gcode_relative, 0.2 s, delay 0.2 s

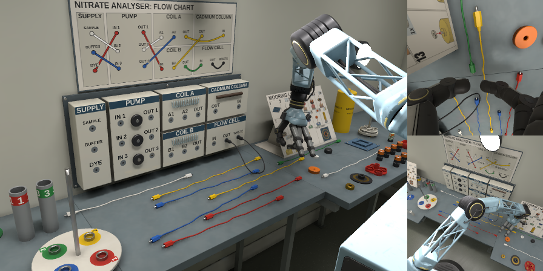R 728 -488 85, 2 18 -98, -96 27 3, 16, tips 0 -21 158, 30 125 157, 0 19 160, -30 125 157. Base. Camera 13 701 652, 67 -65 -37, -68 -73 3

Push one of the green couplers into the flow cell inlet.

G91 G1 X0.2 Y-2.0 Z-3.7 A0.0 B0.0 C0.0 S16.4
